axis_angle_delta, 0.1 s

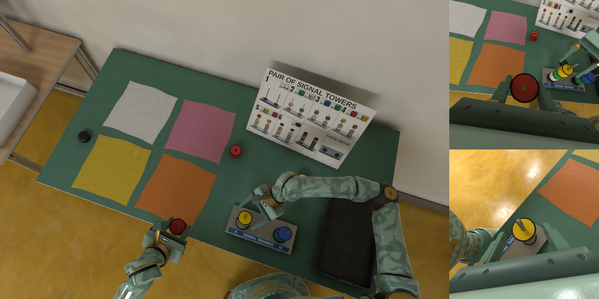R 458 39 968, -15 64 -75, 97 23 1, 76. L 478 264 1075, 51 -43 -75, -65 -76 0, 49. Base. Camera 342 155 2005, 34 -10 -94, -28 -96 0

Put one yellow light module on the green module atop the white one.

right position: 1.1 -1.8 1.7; rotation: 0.00 0.01 -1.00 3.0
left position: 0.0 0.0 0.0; gripper: 4.4
base: 0.0 0.0 0.0
